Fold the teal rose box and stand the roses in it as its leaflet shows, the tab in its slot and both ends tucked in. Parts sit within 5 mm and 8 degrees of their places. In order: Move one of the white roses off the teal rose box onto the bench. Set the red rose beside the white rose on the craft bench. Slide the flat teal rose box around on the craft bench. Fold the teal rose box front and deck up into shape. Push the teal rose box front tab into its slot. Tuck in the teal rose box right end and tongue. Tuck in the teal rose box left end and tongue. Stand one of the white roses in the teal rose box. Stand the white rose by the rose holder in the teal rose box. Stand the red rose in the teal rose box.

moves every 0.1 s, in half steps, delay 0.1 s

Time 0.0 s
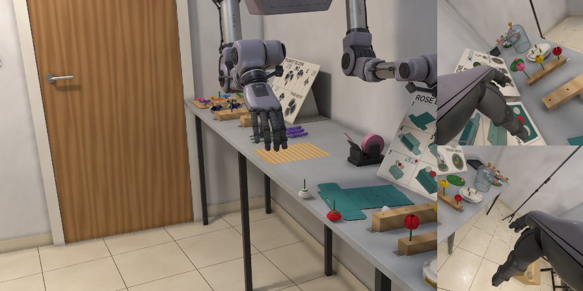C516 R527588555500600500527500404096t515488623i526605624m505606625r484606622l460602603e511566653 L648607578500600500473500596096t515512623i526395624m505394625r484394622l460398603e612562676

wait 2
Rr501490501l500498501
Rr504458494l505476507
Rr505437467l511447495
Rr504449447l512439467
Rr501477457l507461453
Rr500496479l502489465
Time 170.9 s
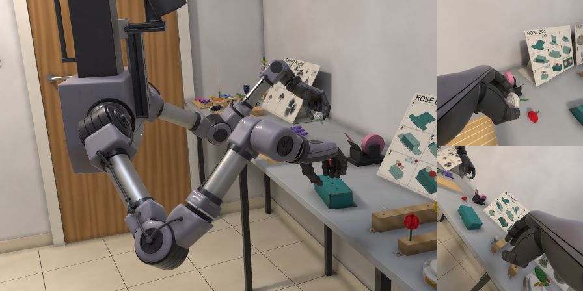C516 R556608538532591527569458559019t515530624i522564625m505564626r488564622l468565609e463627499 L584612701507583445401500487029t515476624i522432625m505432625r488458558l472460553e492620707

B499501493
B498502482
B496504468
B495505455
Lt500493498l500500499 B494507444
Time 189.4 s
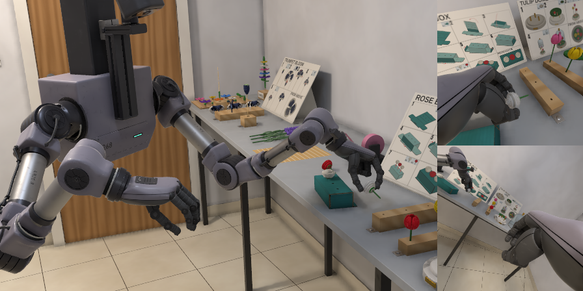C516 R476608483542591503590458506019t515530624i522564625m505564626r488564622l468565609e378627506 L596635587510592462401504485030t515477624i522432625m505431625r488458558l472461553e503635631

L489490511524528487500
L487490508524528489500
L487492508522528489500
L489492511522528489500
L489492511522528489500
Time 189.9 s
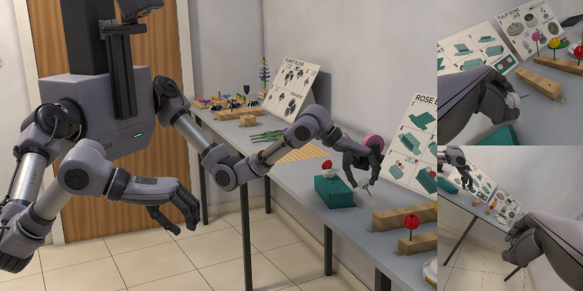C516 R476608483542591503590457506019t515530624i522564625m505564626r488564622l468565609e378627506 L593633590513597478402515510029t515476624i522432625m505432625r488458558l472461552e502637632

L487492508522528489500
L487490508522528489500
L487492508522528489500
L487492510524528489500t502494499i500505499m500503500
L487492510522528489500
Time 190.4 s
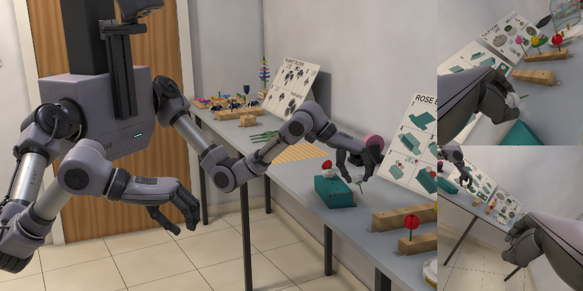C516 R476608483542591503590457506019t515530624i522564625m505564626r488564622l468565609e378627506 L589631594520598495411521541028t515476624i522433625m505432625r488458558l472461552e501638632

L487492510522528489500
L487492510522528489500
L487492510524528489500
L487492510524528489500
L487494508522528489500t500493499
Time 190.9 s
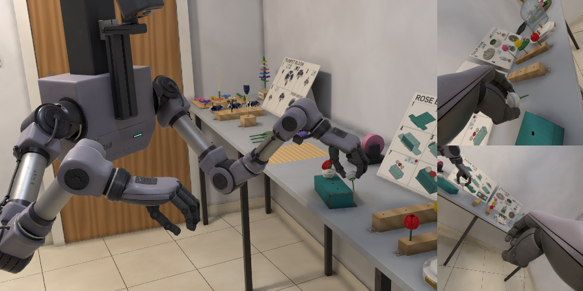C516 R476608483542591503590457506019t515530624i522564625m505564626r488564622l468565609e378627506 L586628597532595509427518566027t516476624i522433625m505433625r488458558l472461552e500640633

L487494510522528489500
L486492512524528489500
L485492510524528489500
L485494510521528491500
L487494510521528491500
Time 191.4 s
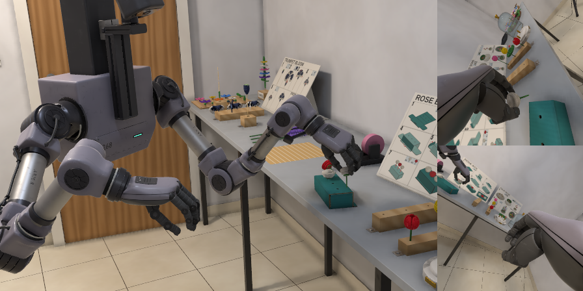C516 R476608483542591503590457506019t515530624i522564625m505564626r488564622l468565609e378627506 L583626600545588518449509586027t515475624i522433625m505433625r488458558l472461552e499641634

L488494513522528489500
L486494512522528489500
L486494512522528489500
L487494510522526489500
L487498510521526491500
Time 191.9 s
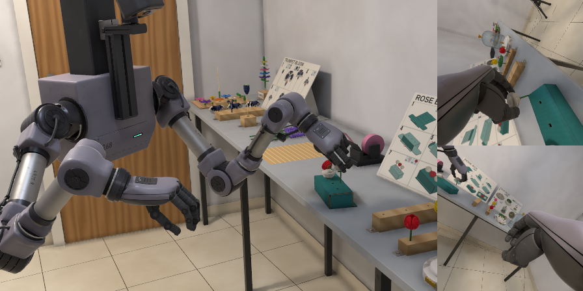C516 R476608483542591503590457506019t515530624i522564625m505564626r488564622l468565609e378627506 L580624603559578521473495596026t515475624i522433625m505433625r488458558l472461552e498642636

L489512509517520492500
L493522507513514494500
hold
L500506500t500494499i500505500m500502500
hold
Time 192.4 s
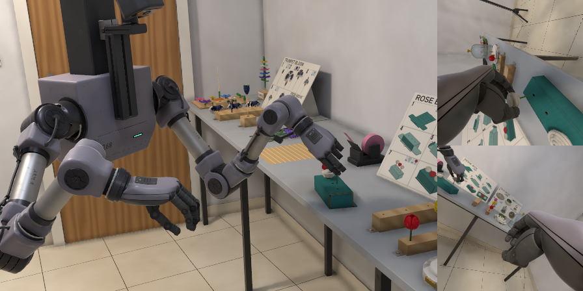C516 R476608483542591503590458506019t515530624i522564625m505564626r488564622l468565609e378627506 L578627605565573521483486598026t515474624i522434625m505433625r488458558l472461552e496645638

L500500500
Lt501493498m500503499
L500508502
L504516502
L502516502
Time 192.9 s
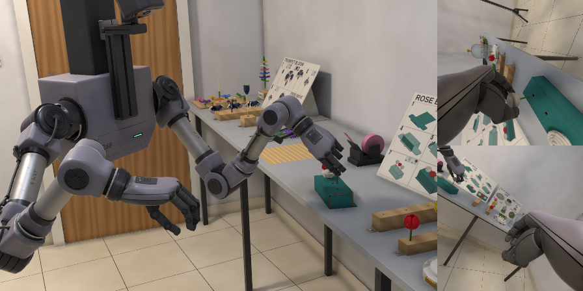C516 R476608483542591503590457506019t515530624i522564625m505564626r488564622l468565609e378627506 L578628605565573521483486598025t515474624i522434626m505434625r488458558l472461552e496645639

L502512502
L500512500
L500518500
L500524500
L500530500
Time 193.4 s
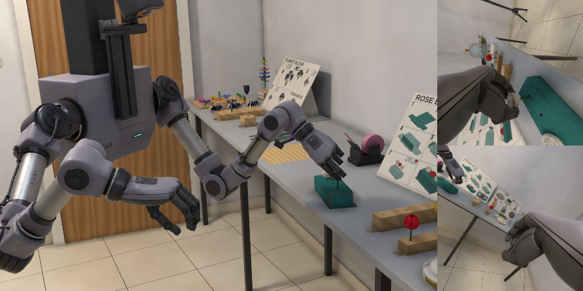C516 R476608483542591503590457506019t515530624i522564625m505564626r488564622l468565609e378627506 L579632605565573521483486598025t515474624i522434626m505434625r488458558l472461552e493647640

L500532500t502494499i500505498
L500528500
L500516500500502500500
L500506500
hold
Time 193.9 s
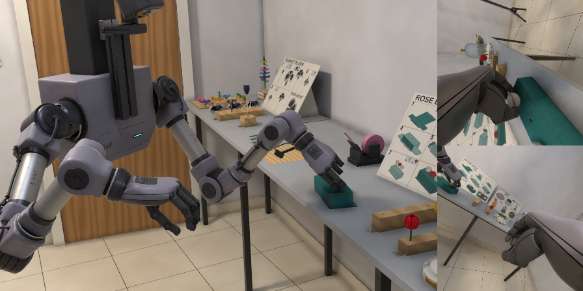C516 R476608483542591503590458506019t515530624i522564625m505564626r488564622l468565609e378627506 L579639605565573521484486598024t516474624i522435625m505435625r488458558l472461552e491650642

hold
Lt500495499i500503499m500501500
Lt500498500i500501500m500501500
L500502500t500501500i500499500m500499500
hold
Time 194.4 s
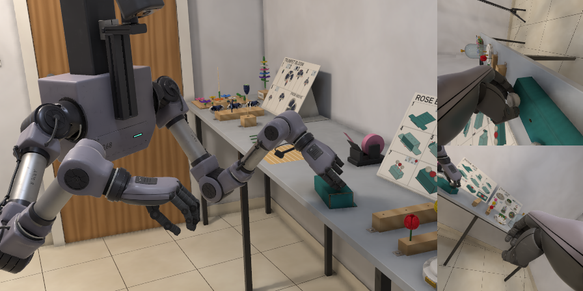C516 R476608483542591503590457506019t515530624i522564625m505564626r488564622l468565609e378627506 L579639605565573521484486598026t515475624i522434625m505434625r488458558l472461552e491650642

Lt500501500i500499500m500499500
Lt500501500i500499500m500498500
Lt501503500i500496500m500497500
Lt501507500i501490500m500492500r500501502l500501502
Lt500510500i501485500m500489500r500501505l500501504
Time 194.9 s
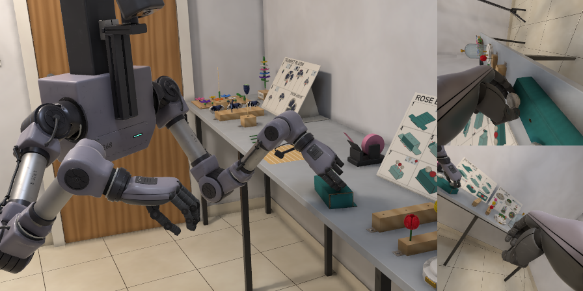C516 R476608483542591503590457506019t515530624i522564625m505564626r488564622l468565609e378627506 L579639605565573521484486598033t516479624i522432625m505430625r488458558l473461552e491650643

Lt499511500i502480500m500487500r500502506l500501505
Li502481500r500501505l500501505
Lt500503500i502483500r500501504
Li501487500
Ll500500501
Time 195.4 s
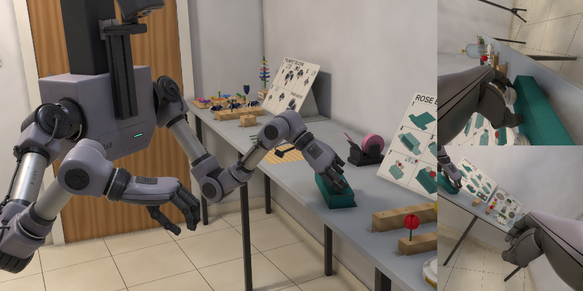C516 R476608483542590503590457506019t515530624i522564625m505564626r488564622l468565609e378627506 L579638605565573521484487598059t515489624i524412625m505417625r489460565l473462559e491650643

Li500496500
L500504500i500502500
Li499508501
Li499509501
L500498500
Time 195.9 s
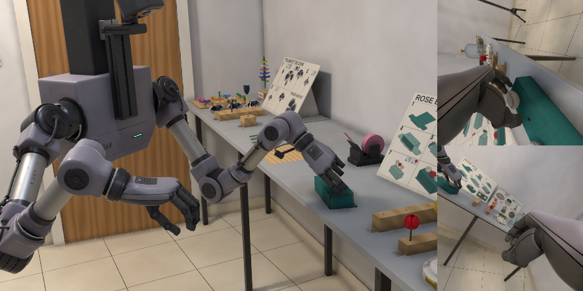C516 R476608483542591503590457506019t515530624i522564625m505564626r488564622l468565609e378627506 L579639605565573521484486598058t515489624i524414625m505417625r489460566l473462559e491650643

hold
L498496500
L494482499i500501500
L490462497
L485442494
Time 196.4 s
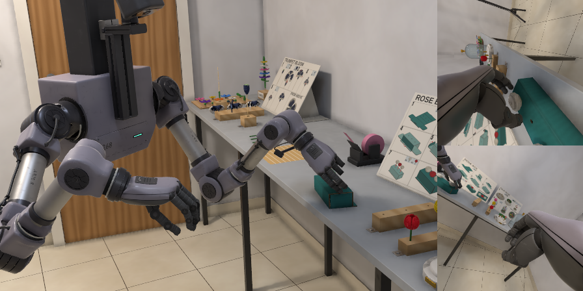C516 R476608483542591503590458506019t515530624i522564625m505564626r488564622l468565609e378627506 L578635605565573521484486598057t515489624i524417626m505417625r489460566l473462559e492648640

L482434498500502500500
L493454519498516500500
L508478547496530499500
L518492567496536501500
L517494569496540501500
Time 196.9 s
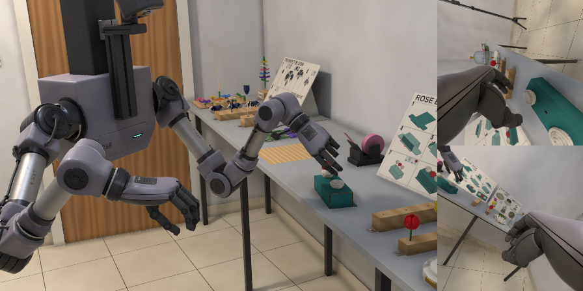C516 R476608483542590503590457506019t515530624i522564625m505564626r488564622l468565609e378627506 L577624611568573508501488599057t515489624i524417626m505417625r489460566l473462559e503645657

L516498567494542501500
L512502566494540501500
L509510574494540503500
L508516578494542503500
L508518580494542503500
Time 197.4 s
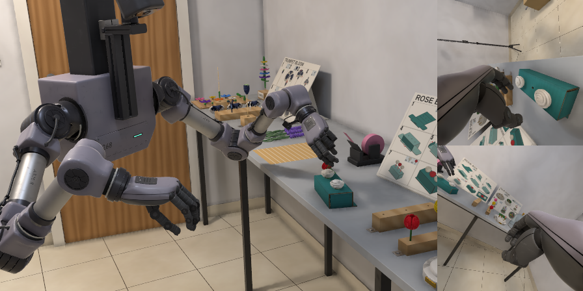C516 R476608483543590503590457506019t515530624i522564625m505564626r488564622l468565609e378627506 L580625627566573484533491594057t515489624i524417626m505417625r489460566l473462559e509621712

L508518580492540503500
L510516580492538503500
L512516582494538501500
L512514580494538501500
L510516578494538501500
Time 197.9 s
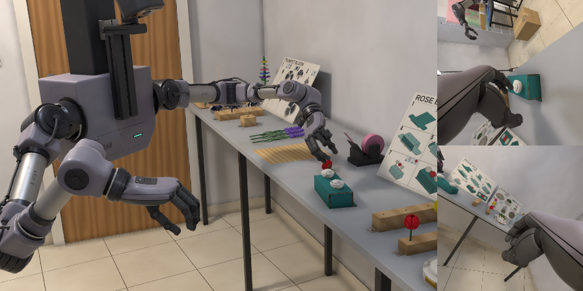C516 R476608483543590503590457506019t515530624i522564625m505564626r488564622l468565609e378627506 L582630648553572456567496574057t515489624i524417626m505417625r489460566l473462559e507589730

L508518580494540501500
L508520582496536501500
L509520590498530502500
L508522596498522502500
L509524604500514502500
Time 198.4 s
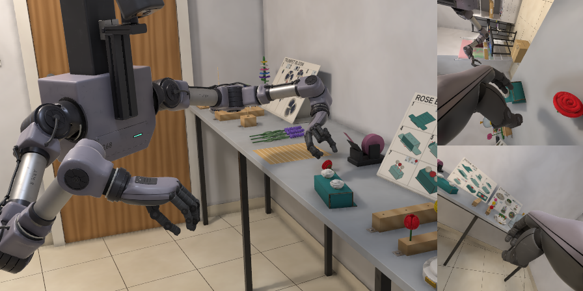C516 R476608483542590503590457506019t515530624i522564625m505564626r488564622l468565609e378627506 L584634670537570439586500552057t515489624i524417626m505417625r489460566l473462559e510598726

L507522602500510500500
L504514563
L501508524
hold
hold
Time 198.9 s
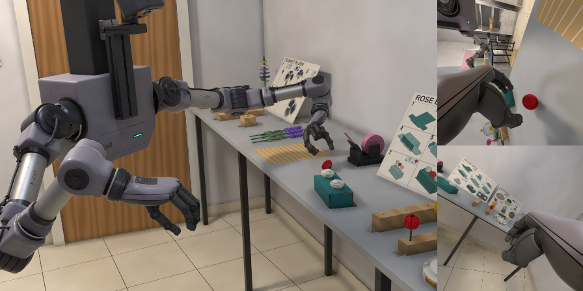C516 R476608483542591503590457506019t515530624i522564625m505564626r488564622l468565609e378627506 L584638684534569437588500548057t515489624i524417626m505417625r489460566l473462559e512599724

hold
hold
L505530491
L509558481
L509566477
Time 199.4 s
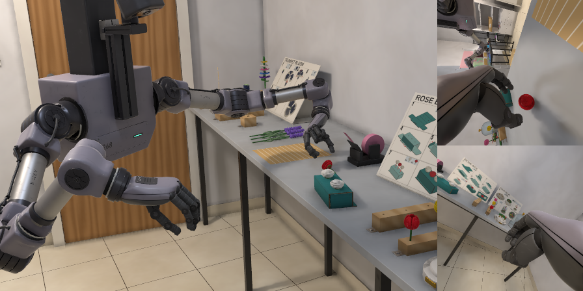C516 R476608483542591503590458506019t515530624i522564625m505564626r488564622l468565609e378627506 L585644683534570437588500548057t515489624i524417626m505417625r489460566l473462559e513603721

L508550483
L505528491
hold
hold
hold
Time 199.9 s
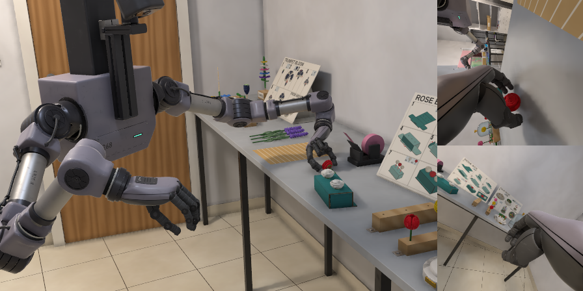C516 R476608483542591503590457506019t515530624i522564625m505564626r488564622l468565609e378627506 L586651680534570437588500548057t515489624i524417626m505417625r489460566l473462559e514608717

Lt500498500i500502500m500502500
Lt500495500i500505500m500505500
Lm500505500
Lt500495500i500505500m500505500
Lt500496500i500505500m500505500
Lt500496500i500505500m500505500
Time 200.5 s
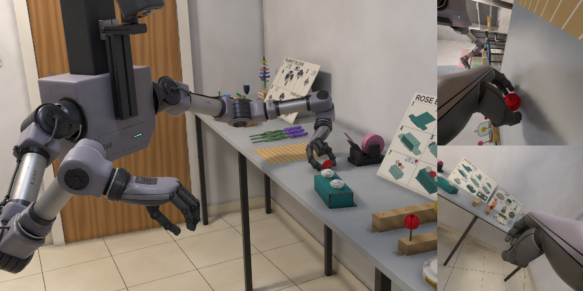C516 R476608483542591503590458506019t515530624i522564625m505564626r488564622l468565609e378627506 L586651680534570437588500548044t515483624i523424626m505424625r489460566l473462559e514608717

Lt500497500i499506500m500505500
Lt500496500i499506500m500505500
Lt500496500i499506500m500505500
Lt500496500i499506500m500505500
Lt500499500i500502500m500501500
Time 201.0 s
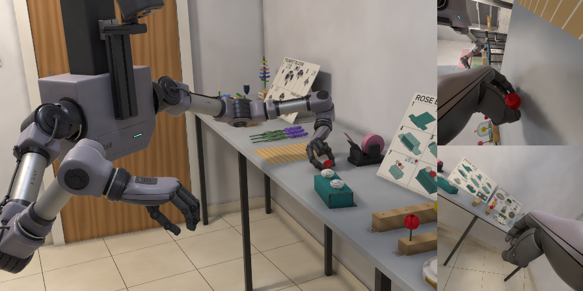C516 R476608483542591503590457506019t515530624i522564625m505564626r488564622l468565609e378627506 L586651680534570437588500548034t515480625i522431626m505431626r489460566l473462559e514608717

Lt500494499i500503499m500502499r500500499l500500499
L500498502t500492499i500503499r500500497l500500497
L497484506
L495466509t501491499i500505499m500504499r500500497
L492442517r500500497l500500498
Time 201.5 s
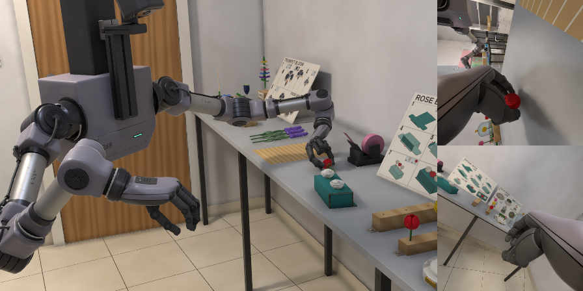C516 R476608483542591503590457506019t515530624i522564625m505564626r488564622l468565609e378627506 L586647681535570437588500548032t515478624i522432626m505431625r489460563l473462557e513606719

L489428521502498502500l500500498
L489438507509492511500r500500497l500500498
L491460489516488520500l500499498
L493472477521484525500
L493474475521482525500r500499498l500499498
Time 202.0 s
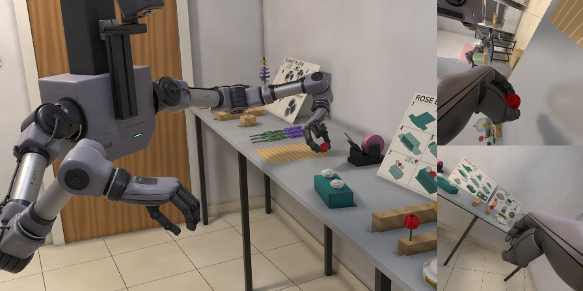C516 R476608483542591503590458506019t515530624i522564625m505564626r488564622l468565609e378627506 L583633681529582450582505557030t515477625i522432625m505432625r489460559l473461553e512598724

L493472477521482525500
L495472479521480523500
L495472475521478523500
L495476475521478521500
L495476473522476519500
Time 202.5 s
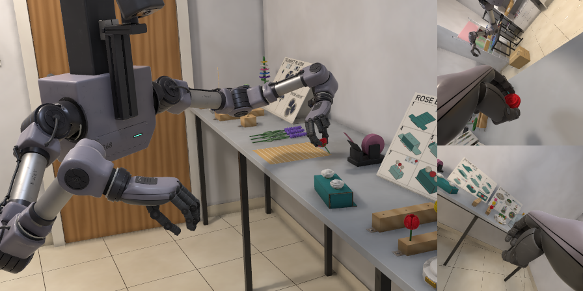C516 R476608483542591503590458506019t515530624i522564625m505564626r488564622l468565609e378627506 L581627676520593470570508571029t515477624i522433625m505433625r488459557l473461552e515600720

L495476473522474519500
L498478471520474517500
L498478469520472517500
L496480469518472514500t501493498i500505499m500503499r500499500l500499500
L498482469517470512500
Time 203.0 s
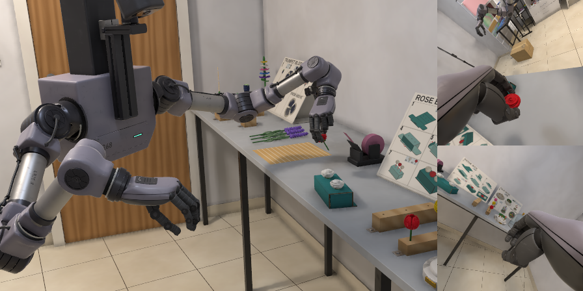C516 R476608483542591503590458506019t515530624i522564625m505564626r488564622l468565609e378627506 L580622669509599492549502587028t515476624i522433625m505433625r488459557l473461552e519603712

L498484467517468512500
L498484466517468510500
L498486466515468510500
L498488466513466510500
L499490464511466507500
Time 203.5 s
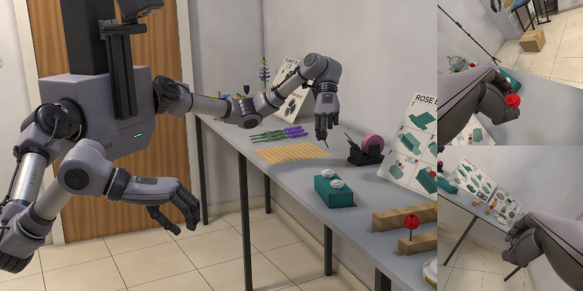C516 R476608483542591503590458506019t515530624i522564625m505564626r488564622l468565609e378627506 L579618661499600508521493598027t515476624i522434625m505434625r488458557l472460552e522607704

L501492462509464505500
L501494462509464505500
L499496462507464505500
L499496462503464504500
L501498462503462504500
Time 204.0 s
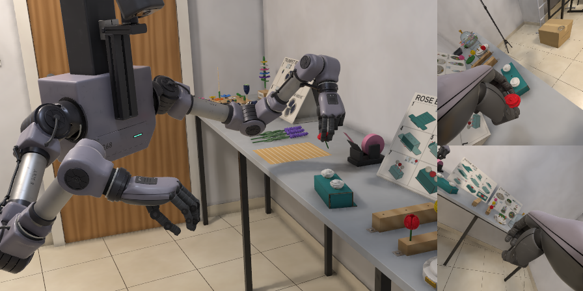C516 R476608483542591503590458506019t515530624i522564625m505564626r488564622l468565609e378627506 L579616651490599513488486598026t515475624i522434625m505434625r488458557l472460552e524612696

L501498462502462502500
L499500460500462502500
L499502462498464502500
L501504462496464501500t499494499m500502500
L501504462494464501500
